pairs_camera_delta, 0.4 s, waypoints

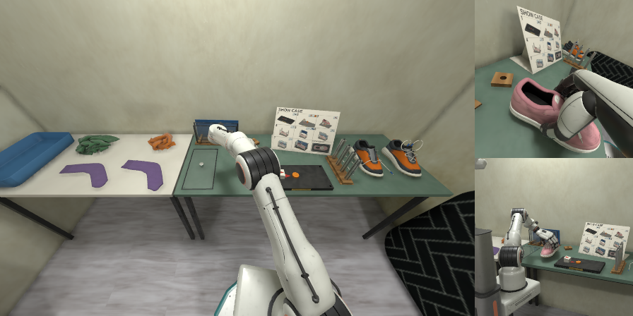R 55 -23 1007, 10 51 85, 99 -15 -2, 71, tips 23 17 177, 30 109 178, 6 111 178, -17 113 172, -39 112 155. Base. Camera 763, 0 -73 -68

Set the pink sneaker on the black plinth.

position x=+41 y=-24 z=-45 rotation rx=-2.2 ry=-9.4 rz=-8.8 grip=-15 thumb thumb_x=-1 thumb_y=+42 thumb_z=-9 index index_x=-1 index_y=-21 index_z=-4 middle middle_x=+0 middle_y=-11 middle_z=-3 ring ring_x=+0 ring_y=-4 ring_z=+0 little little_x=+1 little_y=-3 little_z=+0 | base forward=+0 left=+0 turn_left=+0.0
